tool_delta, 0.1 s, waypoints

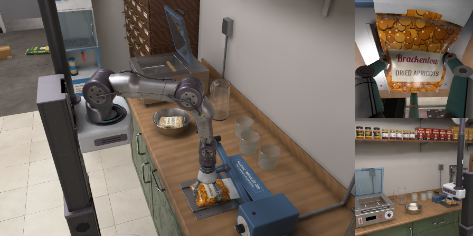R 119 917 850, 4 100 -1, -19 0 -98, 84, tips 0 -48 123, 48 28 122, -37 21 123. Camera 939, 0 55 84, 100 0 0

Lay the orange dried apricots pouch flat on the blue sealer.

R501500493500500500510t500491501i501501501m489506501
